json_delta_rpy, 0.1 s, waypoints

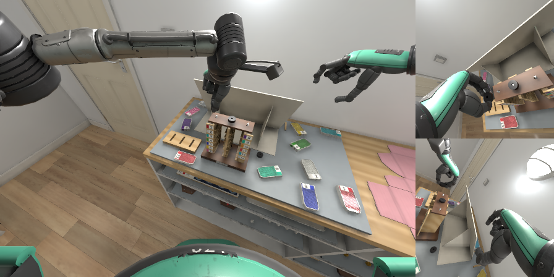R 469 -340 339, 28 22 -94, 72 60 35, 41, tips 15 9 117, 15 86 118, 6 44 75, -10 40 66, -22 39 59. L 485 -25 279, 3 21 -98, -99 12 0, 19, tips 15 -29 124, 24 -63 126, 6 -61 125, -10 -43 56, -22 -41 51. Base. Head 0 45. Camera 101 -1 538, 67 0 -74, 0 -100 0

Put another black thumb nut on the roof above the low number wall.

{"right": {"position": {"x": 0.4, "y": 1.0, "z": 0.6}, "rotation": {"roll": 0.2, "pitch": 0.2, "yaw": -0.3}, "thumb": {"thumb_x": -0.1, "thumb_y": -0.5, "thumb_z": -0.2}, "index": {"index_x": 0.0, "index_y": 0.2, "index_z": -0.1}, "middle": {"middle_x": 0.0, "middle_y": 0.1, "middle_z": 0.0}, "ring": {"ring_x": 0.0, "ring_y": -0.1, "ring_z": 0.0}, "little": {"little_x": 0.4, "little_y": 0.2, "little_z": -0.8}}, "left": {"position": {"x": 15.3, "y": -7.1, "z": -26.8}, "rotation": {"roll": 0.1, "pitch": -0.4, "yaw": 9.6}, "grip": 0.04, "thumb": {"thumb_x": 1.2, "thumb_y": -10.8, "thumb_z": -2.9}, "index": {"index_x": -1.2, "index_y": 5.9, "index_z": -1.5}, "middle": {"middle_x": 0.6, "middle_y": 2.5, "middle_z": -0.7}, "ring": {"ring_x": 0.4, "ring_y": 1.0, "ring_z": 0.5}, "little": {"little_x": 0.4, "little_y": 0.0, "little_z": 0.1}}, "base": {"forward": 0.1, "left": 0.4, "turn_left": 0.0}, "head": {"pan": -0.2, "tilt": 0.0}}
